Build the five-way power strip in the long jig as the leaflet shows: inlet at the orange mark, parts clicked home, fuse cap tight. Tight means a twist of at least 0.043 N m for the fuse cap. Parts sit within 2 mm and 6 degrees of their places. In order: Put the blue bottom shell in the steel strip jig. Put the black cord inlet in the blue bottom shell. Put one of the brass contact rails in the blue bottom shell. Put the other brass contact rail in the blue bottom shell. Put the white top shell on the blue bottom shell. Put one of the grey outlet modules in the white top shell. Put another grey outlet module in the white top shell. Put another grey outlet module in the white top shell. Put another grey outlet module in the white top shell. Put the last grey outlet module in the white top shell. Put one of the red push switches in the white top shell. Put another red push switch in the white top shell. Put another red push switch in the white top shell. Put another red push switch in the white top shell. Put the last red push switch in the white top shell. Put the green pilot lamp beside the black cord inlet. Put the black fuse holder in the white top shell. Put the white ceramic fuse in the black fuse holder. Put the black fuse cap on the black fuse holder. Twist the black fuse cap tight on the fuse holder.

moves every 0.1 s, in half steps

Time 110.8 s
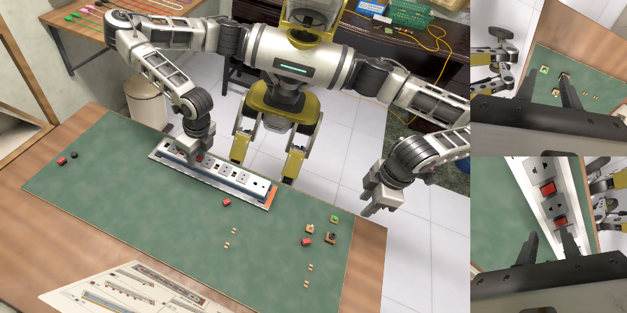C551 R491663371500600500559500581038e439596419 L600652336500600500476500403040e665604367

R573502422500532500500
R573502422498532500500
R569512426498530500500e565500426
R560524435498528500500e564506436
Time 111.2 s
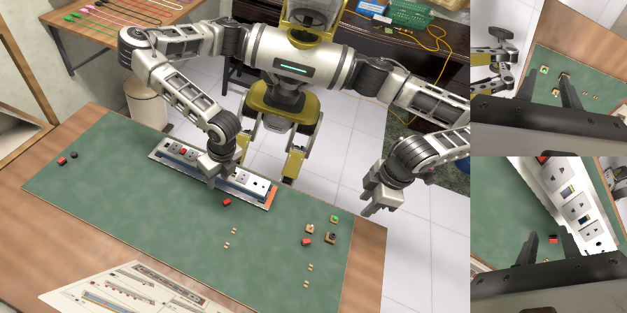C551 R505664356500600501575500566038e453595399 L600652336500600500476500403040e665604367

R542534456498522500500
R520538478498516500500
R505524490
hold
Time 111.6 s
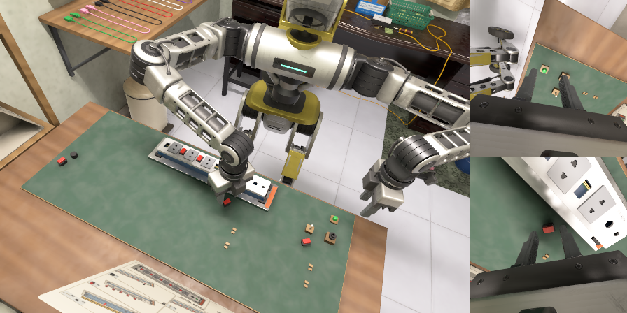C551 R512671347500600500584500554038e460599393 L600652336500600500476500403040e665604367

R500500500
hold
R498504500500502500500
R500518500
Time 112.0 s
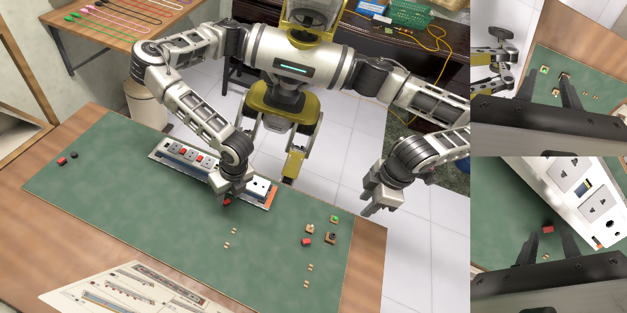C551 R512672347500600500584500554038e459599393 L600652336500600500476500403040e665604367

R500532500
R500524500
R500510498
hold
